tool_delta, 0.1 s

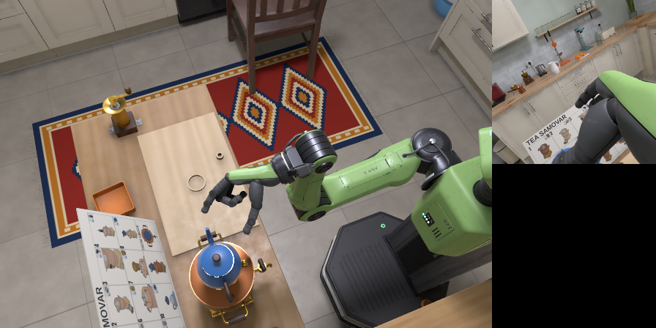R -48 785 272, -42 51 -76, -89 -7 44, 54, tips 15 0 125, 15 95 126, 7 44 74, -10 40 65. Camera 1249, -1 89 45, 100 1 0

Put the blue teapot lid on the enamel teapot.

R503500494499500499517t500488499i500510498m500500500r500500499
